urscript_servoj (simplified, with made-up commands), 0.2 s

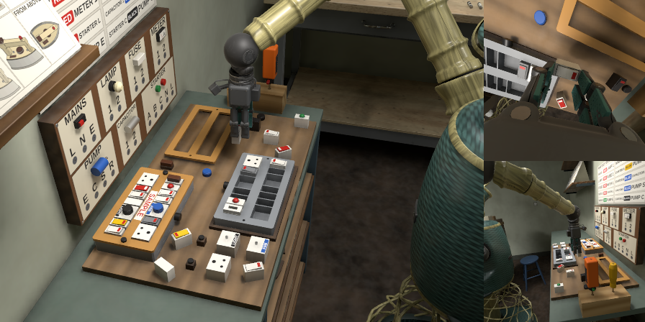R joints 146 28 36 109 -46 -63 40, 684 -150 138, 0 -1 -100, 11 -99 1, 43. Torso joints 467. Camera 329 1011 965, 23 -75 -62, -96 -29 -1
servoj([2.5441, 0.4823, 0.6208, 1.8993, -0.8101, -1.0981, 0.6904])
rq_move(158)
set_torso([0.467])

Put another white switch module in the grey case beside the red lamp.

servoj([2.5012, 0.4825, 0.7150, 1.9114, -0.8429, -1.1185, 0.4666])
rq_move(187)
